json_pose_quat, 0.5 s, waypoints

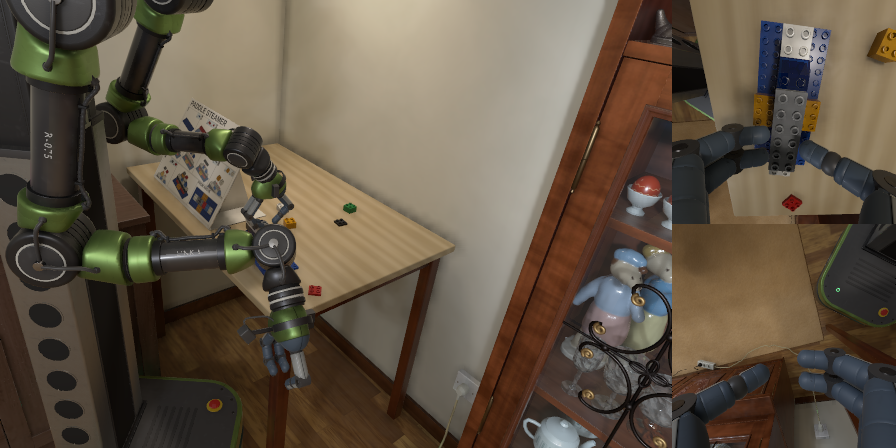R 370 -278 59, -1 -12 -99, -51 86 -10, 25, tips 0 -22 130, 12 20 130, -12 20 130. L 284 207 91, -1 2 -100, 85 53 0, 26, tips 0 22 129, 12 -21 130, -12 -21 130. Base. Camera 384 -860 698, 7 87 -48, 99 -2 11
{"right": {"position": [0.370, -0.278, 0.059], "rotation": [0.019, 0.262, -0.963, 0.055], "gripper": 0.025, "thumb": [0.000, -0.022, 0.130], "index": [0.012, 0.020, 0.130], "middle": [-0.012, 0.020, 0.130]}, "left": {"position": [0.284, 0.207, 0.091], "rotation": [0.007, -0.484, -0.875, -0.005], "gripper": 0.026, "thumb": [0.000, 0.022, 0.129], "index": [0.012, -0.021, 0.130], "middle": [-0.012, -0.021, 0.130]}, "base": [0.000, 0.000, 0.000]}

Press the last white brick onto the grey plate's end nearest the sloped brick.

{"right": {"thumb": [0.000, -0.022, 0.129]}, "left": {"position": [0.350, 0.273, 0.105], "rotation": [0.007, -0.264, -0.965, -0.002], "gripper": 0.029, "thumb": [0.000, 0.024, 0.129], "index": [0.012, -0.023, 0.130], "middle": [-0.012, -0.023, 0.130]}}
